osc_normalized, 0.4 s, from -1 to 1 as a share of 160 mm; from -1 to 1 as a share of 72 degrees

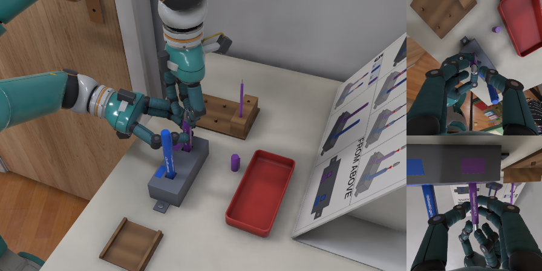R 496 313 81, 96 12 -25, -12 99 0, 7, tips 0 -13 145, 12 12 146, -12 11 146. L 503 314 133, -2 -3 -100, 76 -65 1, 18, tips 0 18 145, 12 -17 147, -12 -17 147. Camera 756 -166 638, -29 63 -72, 92 39 -3

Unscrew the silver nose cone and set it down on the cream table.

[0.000, 0.002, 0.000, 0.000, 0.000, 0.000, 1.00, 0.000, 0.000, 0.000, 0.000, 0.000, 0.000, 0.000, 0.000, 0.000, -0.015, -0.003, -0.004, -0.010, -0.023, -0.649, 0.72, 0.000, 0.000, 0.000, 0.000, 0.000, 0.000, 0.000, 0.000, 0.000]
